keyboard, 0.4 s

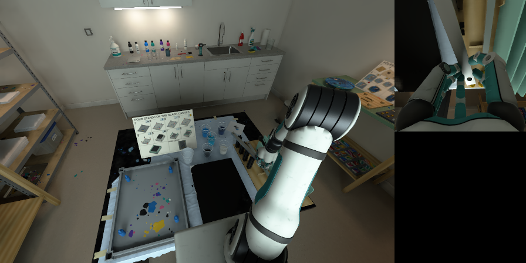R 370 748 499, -3 100 7, 70 7 -71, 18, tips 0 -8 147, 32 -5 145, 23 23 145, -5 9 148, -5 0 145. Base. Camera 915, 0 70 72, 100 0 0

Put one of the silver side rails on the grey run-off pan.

> a48 f3 w6 q16 x2
